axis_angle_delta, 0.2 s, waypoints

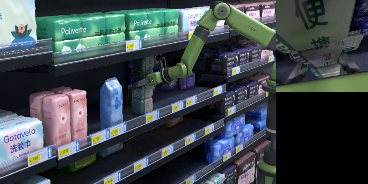R 525 295 127, 93 2 -38, 2 -100 0, 69. Camera -641 1851 572, 58 -78 -24, -80 -60 1

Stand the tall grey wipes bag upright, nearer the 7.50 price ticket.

position: -1.1 1.4 0.5; rotation: 0.82 -0.46 0.32 0.1; gripper: 6.4
